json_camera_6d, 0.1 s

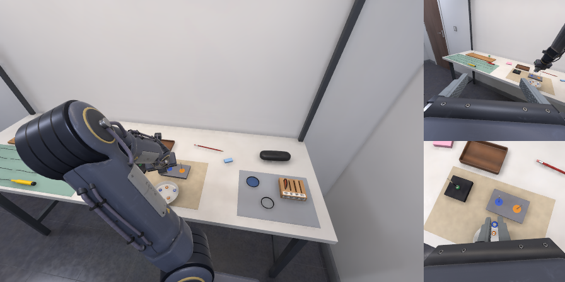R -206 113 781, -13 35 93, 96 -19 21, 13. L -412 338 228, -33 -52 79, 94 -21 25, 110. Camera 1509, 0 -75 -66
{"right": {"position": [-0.206, 0.113, 0.781], "rotation": [-0.246, -0.919, 0.307, 0.960, -0.187, 0.208], "gripper": 0.013}, "left": {"position": [-0.412, 0.338, 0.228], "rotation": [-0.036, -0.828, -0.559, 0.944, -0.211, 0.253], "gripper": 0.110}}

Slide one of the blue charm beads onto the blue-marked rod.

{"right": {"position": [-0.207, 0.081, 0.815], "rotation": [-0.278, -0.913, 0.298, 0.947, -0.209, 0.244], "gripper": 0.008}, "left": {"position": [-0.411, 0.337, 0.229], "rotation": [-0.034, -0.828, -0.559, 0.944, -0.210, 0.253], "gripper": 0.110}}
